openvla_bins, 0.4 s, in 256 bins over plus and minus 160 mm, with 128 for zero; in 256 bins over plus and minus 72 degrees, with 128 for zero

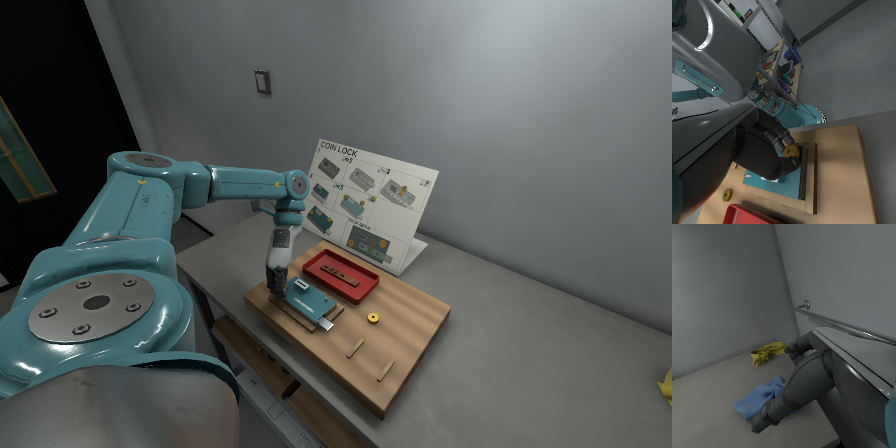R 443 344 104, -16 -2 99, 97 -18 15, 96, tips 15 -12 123, 21 106 124, 4 106 125. L -122 137 662, 1 83 55, 6 -55 83, 17, tips 16 -32 124, 24 -63 125, 6 -63 125. Base. Head 55 34. Camera 570, 0 -83 -55

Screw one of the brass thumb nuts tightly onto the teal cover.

128 128 128 128 128 128 255 128 128 128 128 128 128 128 128 128 128 128 128 128 181 164 5 127 132 129 128 126 128 128 126 129 128 128 128 128 128
